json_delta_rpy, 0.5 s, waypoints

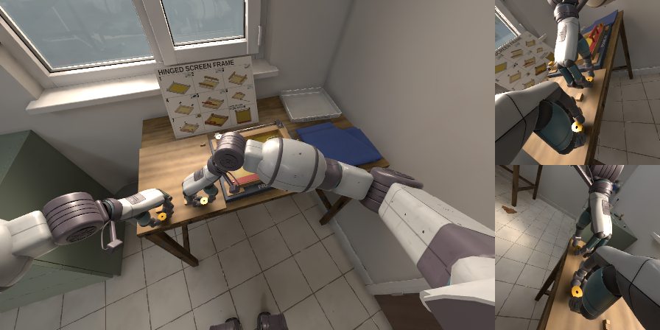R 494 106 36, -1 0 -100, 0 100 0, 18, tips 22 37 153, 34 76 154, 9 74 155. L 452 247 35, 0 0 -100, -77 63 0, 17, tips 21 -38 153, 34 -74 155, 9 -77 154. Base. Head -8 54. Camera 186 -10 641, 59 -8 -80, -13 -99 0

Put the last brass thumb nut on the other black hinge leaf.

{"right": {"position": {"x": 28.3, "y": -31.6, "z": 84.8}, "rotation": {"roll": 0.0, "pitch": -0.1, "yaw": 0.5}, "grip": 0.02, "thumb": {"thumb_x": 1.1, "thumb_y": 14.3, "thumb_z": -3.1}, "index": {"index_x": -2.0, "index_y": -6.9, "index_z": -1.7}, "middle": {"middle_x": -0.5, "middle_y": -7.3, "middle_z": -2.9}}, "left": {"position": {"x": 17.5, "y": -49.3, "z": 68.8}, "rotation": {"roll": -0.1, "pitch": -0.1, "yaw": 6.9}, "grip": 0.02, "thumb": {"thumb_x": 2.0, "thumb_y": -13.0, "thumb_z": -4.0}, "index": {"index_x": -1.9, "index_y": 9.1, "index_z": -3.0}, "middle": {"middle_x": 0.0, "middle_y": 6.0, "middle_z": -2.0}}, "head": {"pan": 0.1, "tilt": 0.0}}
